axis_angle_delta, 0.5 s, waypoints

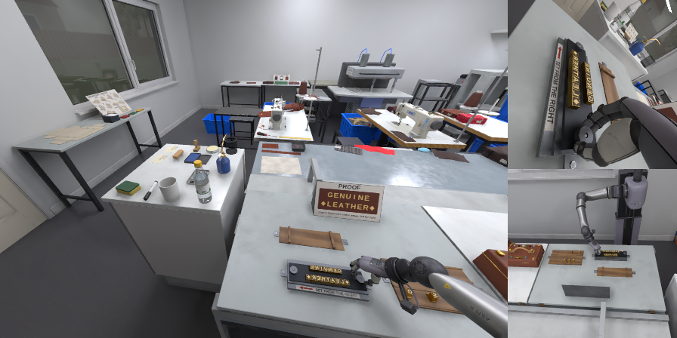R 420 -356 40, 0 0 -100, 73 68 0, 20, tips 12 23 104, 20 55 105, 5 56 105, -9 36 47. Base. Camera 139 -3 674, 82 0 -57, 0 -100 0

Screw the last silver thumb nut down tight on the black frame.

position: 0.0 -0.1 0.0; rotation: 0.00 0.03 1.00 16.9; gripper: 3.0; thumb: 0.0 -0.5 0.0; index: 0.0 0.7 0.0; middle: 0.0 0.5 -0.1; ring: 0.0 -0.1 0.3
base: 0.0 0.0 0.0
